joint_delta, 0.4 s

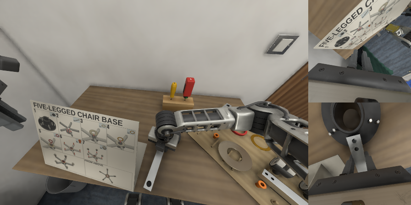R joints 62 24 -94 115 -119 87 115, 299 -35 45, 0 1 -100, -38 -93 0, 30. L joints 105 94 -81 131 -74 108 -23, 269 360 300, 0 -1 -100, -89 -46 0, 14. Torso joints 435. Base. Head 0 46. Camera 120 0 529, 69 0 -72, 0 -100 0

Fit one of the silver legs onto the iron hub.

R479499485475477476488470 B500500500
